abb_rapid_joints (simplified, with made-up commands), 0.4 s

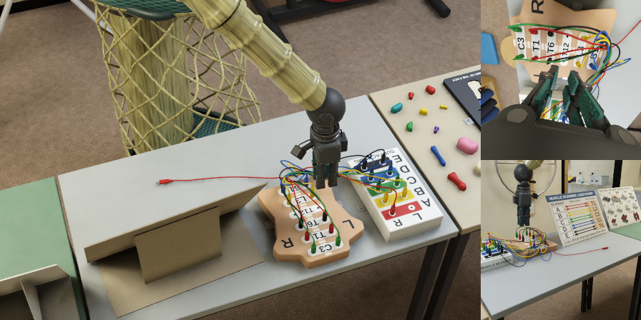R joints 129 42 11 102 -61 -38 -13, 720 -447 155, 6 2 -100, -63 77 -2, 20. Torso joints 767. Camera 1132 -1499 1464, -35 57 -74, 86 50 -2
MoveAbsJ [129.5,41.6,11.4,101.7,-60.9,-37.6,-13.4], v10, fine, tool0;
g_MoveTo 20.1;
Set_torso [767.1];

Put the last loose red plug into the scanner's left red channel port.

MoveAbsJ [131.2,33.0,3.4,108.4,-61.1,-50.0,-8.0], v300, fine, tool0;
g_MoveTo 32.1;
